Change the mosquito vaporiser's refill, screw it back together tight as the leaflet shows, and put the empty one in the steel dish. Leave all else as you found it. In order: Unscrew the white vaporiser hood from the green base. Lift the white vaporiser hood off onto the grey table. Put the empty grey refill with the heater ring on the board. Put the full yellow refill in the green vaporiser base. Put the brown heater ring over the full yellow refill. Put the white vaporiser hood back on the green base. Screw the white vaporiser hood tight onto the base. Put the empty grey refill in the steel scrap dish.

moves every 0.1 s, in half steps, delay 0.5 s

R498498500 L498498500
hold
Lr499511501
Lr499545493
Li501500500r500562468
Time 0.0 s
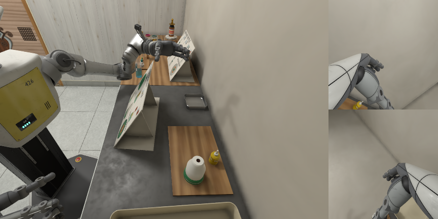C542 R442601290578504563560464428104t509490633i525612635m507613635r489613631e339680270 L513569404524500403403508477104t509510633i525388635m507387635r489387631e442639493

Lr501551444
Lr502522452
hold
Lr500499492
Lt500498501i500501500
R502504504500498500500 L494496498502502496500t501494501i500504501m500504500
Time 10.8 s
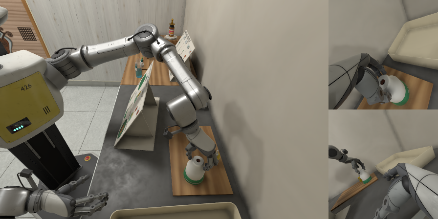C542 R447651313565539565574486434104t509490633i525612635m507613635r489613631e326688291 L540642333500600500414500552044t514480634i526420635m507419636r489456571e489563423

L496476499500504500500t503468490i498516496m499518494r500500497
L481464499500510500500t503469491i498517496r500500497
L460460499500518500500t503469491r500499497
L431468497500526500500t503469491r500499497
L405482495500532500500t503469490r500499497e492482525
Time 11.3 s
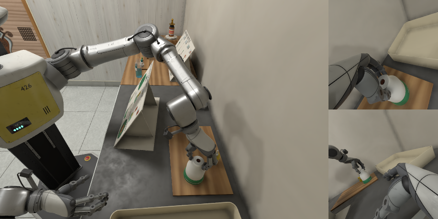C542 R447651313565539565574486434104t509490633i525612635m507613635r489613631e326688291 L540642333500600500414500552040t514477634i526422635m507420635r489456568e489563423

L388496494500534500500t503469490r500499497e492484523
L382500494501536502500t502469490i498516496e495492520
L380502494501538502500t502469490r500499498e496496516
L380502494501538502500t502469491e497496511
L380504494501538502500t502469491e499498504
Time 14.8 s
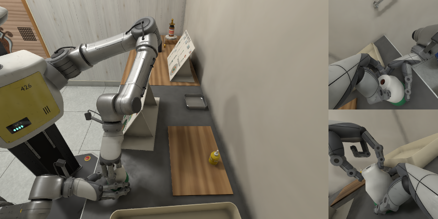C542 R461663328565539565574485435099t512511637i526622631m507630633r487600633e334692305 L461644327500600499492501600040t514477634i526422635m506421635r489454560e487557426

Lt500469491
Lt500469491
L497498503502496499500t500469491
R498504501 L497500503502474499500t500469491
R498506501 L494500502502448501500t500469491m500517494
L494498500502416501500t500469491e497494445
L498498499502394499500t500469490m500518494
L499498498501384498500t500469490
R499504498 L498496499501382498500t500469491e477492374
L496496501503382497500t500469491
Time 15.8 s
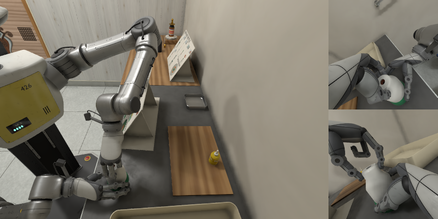C542 R461663328565539565574485435097t512513637i526623631m507630632r486602633e334692304 L461644327500600500481500598039t514477634i526423635m506421635r489454560e486555423

R499504498 L498496501503384497500t500469491
L499498502504384499500t500469491e471516398
L499498502504384499500t500469491
L497498505504384501500t500469491e471512427
L497498505502384501500t500469490e466498439
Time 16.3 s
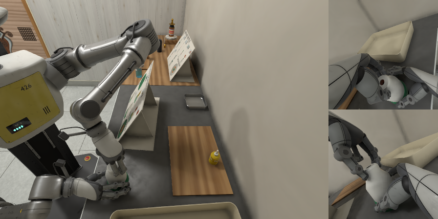C542 R461663328565539565574486435097t512514637i526623631m507630632r486602633e334692305 L461644327499600499410500543039t514477634i526423635m507420635r489454560e483555399

L497498505502384499500t500469490e468490451
L497498505502384499500t500469491e483504469
L499498504501384502500t500469491
L499498504501386502500t501469491
L500498506501384502500t501469490
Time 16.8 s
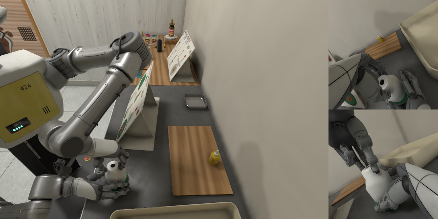C542 R460663328565539565574485434097t512514637i526623631m507630632r487602633e333692305 L462644327500600499417499445039t514477634i527423635m508420635r489454560e476557378

L498498507501384502500t501469490e531532535
L496498507501384502500t501469490
L495498505501384502500t501468491
L497496505501386502500t501468491i497513497m499516495
L497496505499384504500t501468491
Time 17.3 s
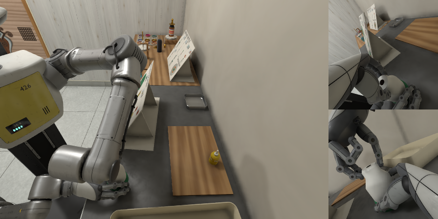C542 R460663328565539565574485434097t512514637i526623631m507630632r487602633e333692305 L462644327501600499504499400039t514478634i527424635m508420635r489454560e477563377

L495496504499384504500t501467491
L495496504499386504500t501467491
L495496504499404502500t501467490
L495496504499428502500t501467490
L494496502499458502500t501467490
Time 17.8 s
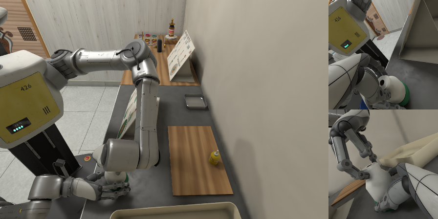C542 R460663328565539565574486434096t512514637i526623631m507630632r486602633e334692305 L462644327502600500587498451040t514479634i526424635m507421635r489454560e486567393

L496496501t501467490
Lt501467490
Lt501467490
L496498501t501475494i499510497m500512496
L496498501499498502500t500491499i500503499m500504499
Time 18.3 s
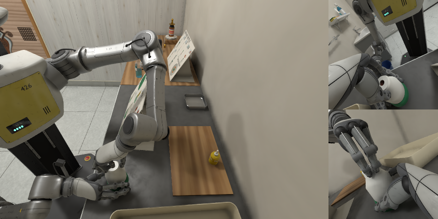C542 R460663328565539565574486434096t512514638i526623631m507630632r486603633e334692305 L461643328501600501595499531040t514479634i525425635m507421635r489454560e489565412

L496498501501494502500t500501500i500499500m500499500
L497498503500496500500
Lt500499500i500499500m500499500
Lt500499500i500498500m500499500
Lt500501499i500496500m500497500
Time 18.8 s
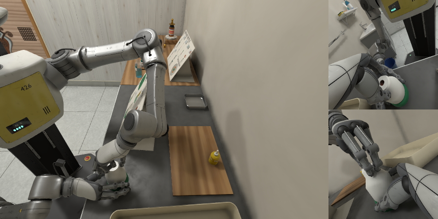C542 R460663328565539565574486434096t512514638i526623630m507630632r486603633e334692305 L461643328500600500594500535041t514480634i526424635m507421636r489454560e489565413

Lt500503499i500492500m500494500r500501503
L498498501500504500500t499504500i500492500m500494500r500501506
L498498501500524500500t500503500r500501506
L500500500500552500500t500500501r500501506
L500500500500582500500t500499500r500501505
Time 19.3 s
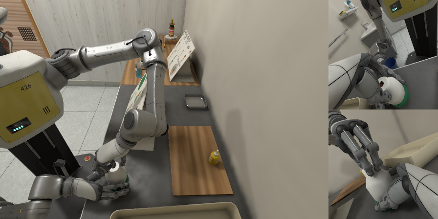C542 R460663328565539565574486434095t512515638i526623630m507630632r485603633e334692305 L461643328500600500593500536046t513483634i525422635m507419636r489454560e489565413

L499500498500604500500r500501504
L499498498502614499500t500499500
L499498498501616498500e467496397
L499498498501616498500
L498498499501616498500
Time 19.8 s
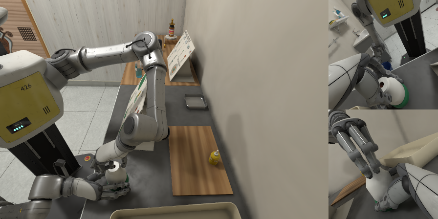C542 R461663328565539565574486434095t512515638i526623630m507630632r485603633e334692305 L461643328500600499600500503056t513486634i525414635m507413636r489456569e489567406

L498498499503616497500t500498500
L498498499503616497500e462470444
L498498499501616498500e456446454
L498498499499616498500e458436470
L498496501499616498500
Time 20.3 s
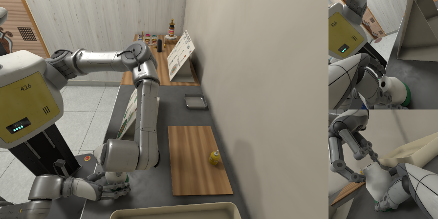C542 R460663328565539565574486434095t512515638i526623630m507630632r485603633e334692305 L462643328499600499563500423057t513486634i525414635m507413636r489456571e484568387

L500496500499616498500t500501500
L500498500499616498500
L498498501499616498500e497460534
L497498503499616498500e512472551
L496496501499616498500
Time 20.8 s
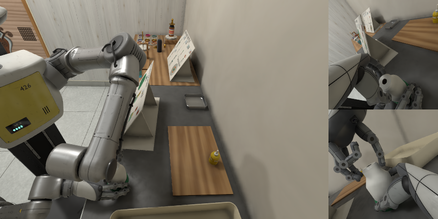C542 R460663328565539565574486434095t512515638i526623630m507630632r485603633e334692305 L461644327499600499466499406055t513485634i525414635m507413636r489456571e474558375

L496498501498616499500
L497498503498618499500
L497498505498616501500
L497498505498616501500e529504619
L497498505498612501500
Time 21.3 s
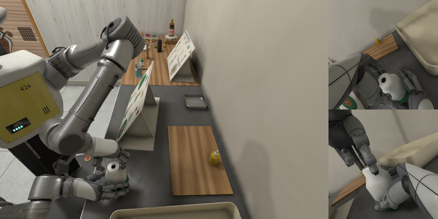C542 R460663328565539565574486434095t512515638i526623630m507630632r485603633e334692305 L461643327499600501400499491056t513485634i525414635m507413636r489456571e475548385

L497498505499608502500
L497498505499592502500m500501499
L499496502497576503500m500502499
L500496500496548501500
Lm500502500
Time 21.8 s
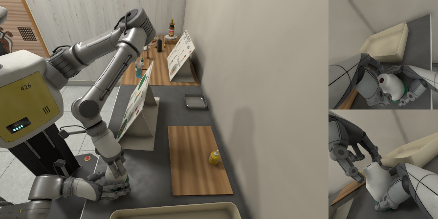C542 R460663328565539565574486434095t512515638i526623630m507630632r485603633e334692305 L460644327500600501441499581056t513485634i525414635m507412636r489456571e482547412

hold
hold
hold
L503500495501498502500t500499500i500501500e500498492
L506502490501494502500t501496500i500504500
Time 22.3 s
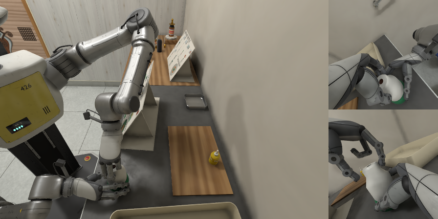C542 R461663328565539565574486434095t512515638i526623630m507630632r485603633e334692305 L461643327501600500492500600056t513485634i525414635m507413635r489456571e483550423

Lt501492500i500508500m500499500
L499500498t502490500i500510500m500499500
Lt500498500i500501500m500503500
L498498501499496498500t500489498i499502499m500508499r500500498
L498500501500476500500t502478495i499509498m500513497r500500497
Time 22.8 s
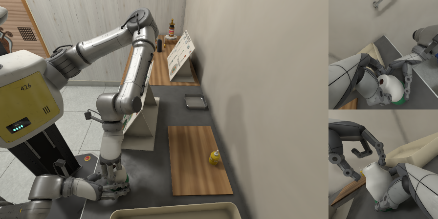C542 R461663328565539565574486434095t512516638i526623630m507630632r485603633e334692305 L461643327500600500491500600054t513484634i525415635m507414635r489456571e484550422

L498500499500448500500t502471492i499513497m499514496r500500497e492486471
L499498498502418499500t502473492i499513497r500500497
L501496496501396498500t502471491i498517496m500515496r500500497
L501496496499386498500t502471491r500500497
L499496498501384496500t502471491r500499497
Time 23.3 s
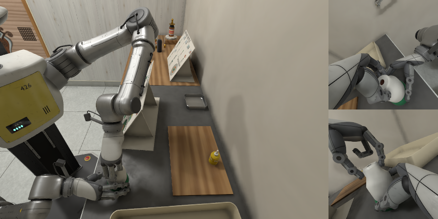C542 R461663328565539565574486434095t513516638i526623630m507630632r485603633e334692305 L462644326499600500483500599042t514477634i525421635m507419635r489456569e483548421

L500496500501384498500t502471491r500499497
L500498500503384497500t502471491r500499497
L500498500503386497500t502471491m499515496e468512401
L499498502504386499500t502470491r500499498
L499496502502386499500t502471491
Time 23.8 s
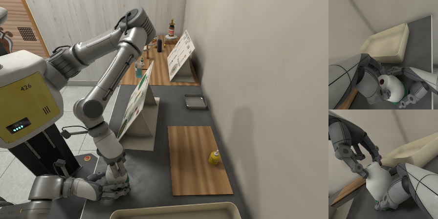C542 R461663328565539565574486434094t513516638i526623630m507630632r485604632e334692305 L462644326498600499414499550040t514476634i526422635m507419634r489456564e480547401

L501498504502386499500t502471491r500499499
L501498504502386499500t502471491
L499498504502386501500t502471491
L499498504501386502500t502470491e512540490
L499498504500388500500t502470491
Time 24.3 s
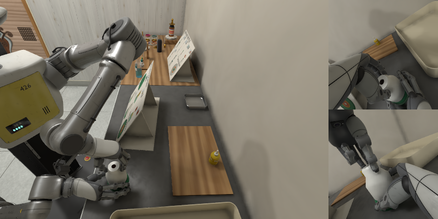C542 R461663328565539565574486434094t513516638i526623630m507630632r486604632e334692305 L462643326500600499412499452040t514476634i526422635m507419635r489454561e474551379

L497498505500388500500t502470491
L497498505500388500500t502470491
L499500504500386500500t502470491
L497498505499386502500t502470491
L497498505499388502500t502470491
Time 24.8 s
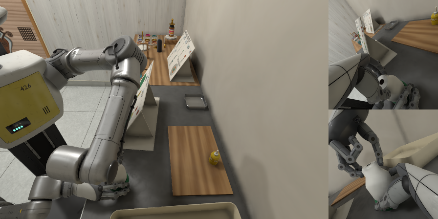C542 R461663328565539565574485434094t513516638i526623630m507630632r486604632e333692305 L463643326500600500496500400040t514476634i526422635m507419635r489454560e476561375

L495498505499388502500t502470491
L495498504498386501500t502470491
L494496502498388501500t502470491i498515497
L494496502497406503500t502470491
L496496501497428503500t502470491
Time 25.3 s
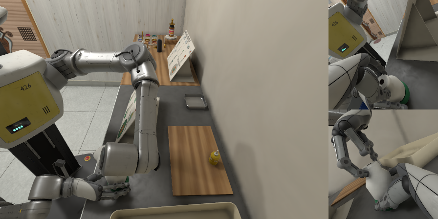C542 R461663328565539565574486434094t513516638i526623630m507630632r485604632e333692305 L463643326501600500577500436040t514477634i526422635m507420635r489454560e482568384

L496494501496460501500t502470491
L496492501t502470491i497515496
Lt502470491
Lt502470491
Lt502470491
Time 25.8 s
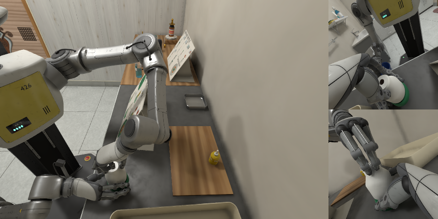C542 R461663328565539565574486434094t513517638i526623630m507630632r485604632e333692305 L462643327500600501596500528040t514477634i526423635m507420635r489454560e489567410

L498498501500500500500t502470491
Lt502470491
L498498501500502500500t502470491
L498496501500510500500t502470491
L498490501500518500500t502470491
L498482501500534500500t502470491
L498476501500548500500t502470491
L498472499500558500500t502470491
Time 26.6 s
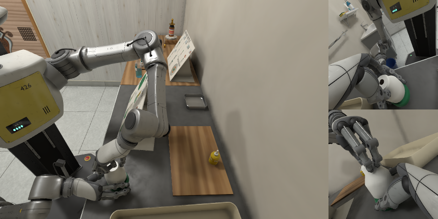C542 R461663328565539565574486434094t513517638i526624630m507630632r485604632e334692305 L462642327500600500594500534040t514477634i525422635m507420635r489454560e489566413

L498470499500564500500t501470491e485490440
L498470501500566500500t501470491
L498470501501564498500t501470491
L498470501501564498500t501470491
L498468501501566498500t501470491
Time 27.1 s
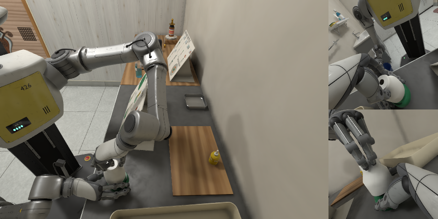C542 R461663328565539565574486434094t513517638i526624630m507630632r485604632e334692305 L462638327499600500600501507040t514477634i525422635m507420635r489454560e488566405

L500470500502566499500t501470491
L500468500502564499500t501470491
L498470501501564498500t501470491
L501470502501564498500t501470491e469464463
L516474506501562498500t501470491e463446471
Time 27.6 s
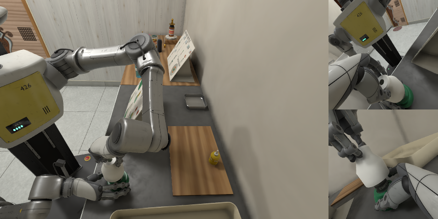C542 R461663328565539565574486434094t513517638i526624630m507630632r485604632e333692305 L462631327499600499587500451040t514477634i525422635m507420635r489454560e484563392

L536480511499556498500t501470491e464440483
L563494518500550500500t501470491e469446494
L586510524500546500500t501470491e477456498
L592532526499544498500t501470491e493484504
L588550525499542498500t500470491
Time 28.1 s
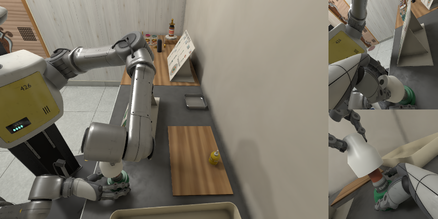C542 R461663328565539565574486434094t513517638i526624630m507630632r485604632e334692305 L462624327499600500552500414040t514477634i525422635m507420635r489454560e479558384

L584568524501540498500t500470491
L577576522499540496500t500470491
L564580519499542496500t500470491
L550574515499542498500t500470491
L530560510499534498500t500470491
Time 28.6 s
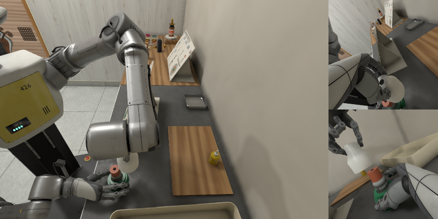C542 R461663328565539565574486434094t513517638i526624630m507630632r485604632e334692305 L481626332499600500506500400040t514477634i525422635m507420635r489454560e474548384

L514548506499522498500t500470491
L503530503499512498500t500470491
L500516500t500470491
Lt500470491
Lt500470491
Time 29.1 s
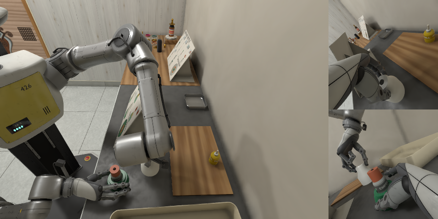C542 R461663328565539565574486434094t513517638i526624630m507630632r485604632e334692305 L498645336499600501470500405040t514477634i525422635m507420635r489454560e479556385

Lt500470491
Lt500470491
Lt499477494i499512497m500511496
L499500502t500492499i500504499m500504499
L499502502t500501500i500499500m500499500
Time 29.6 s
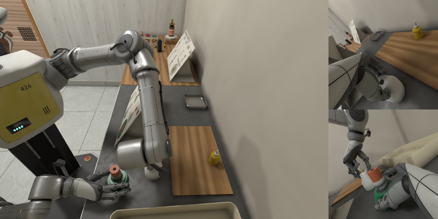C542 R461663328565539565574486434094t513517638i526624630m507630632r485604632e334692305 L499651337500600501463500407040t514477634i525422635m507420635r489454560e480558385

hold
Li499499500m500499500
Lt500500499m500499500
L498496501t500502500i500497500m500497500
L498486501498504499500t499507500i500493500m500493500r500501503
L496472501495510497500i500493500m500494500r500502506
L490456501491522496500t499504500i500496500m500498500r500503507
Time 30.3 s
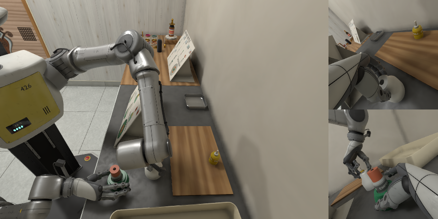C542 R461663328565539565574486434094t513517638i526624630m507630632r485604632e334692305 L499652337500600500463500407044t514479634i526421635m507418635r489454560e480559385

L479448500486532494500t500501500m500501500r500501506
L462454496481544491500m500502500r500500505
L448468494477552492500
L439480490474558491500t500499500
L437486489474560491500
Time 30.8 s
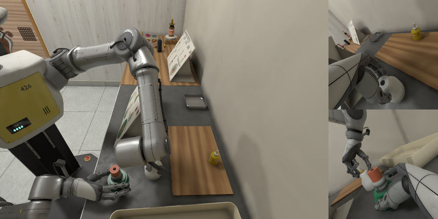C542 R461663328565539565574486434094t513517638i526624630m507630632r485604632e334692305 L499648336501600498458499409057t513485634i525413635m507411635r489456565e479554388

L435488489476560490500
L435488489474560491500
L435492489474560491500
L437496489474560491500
L441502490474558491500
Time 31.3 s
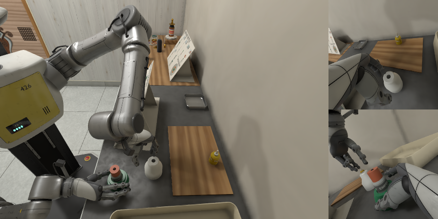C542 R461663328565539565574486434094t513517638i526624630m507630632r485604632e334692305 L489640334504598480427489433056t513486634i526413635m507413635r489456571e477543399

L445512490474556491500e514518529
L461534494477550492500
L476556496481544491500
L489570499484536494500
L498570501486526496500
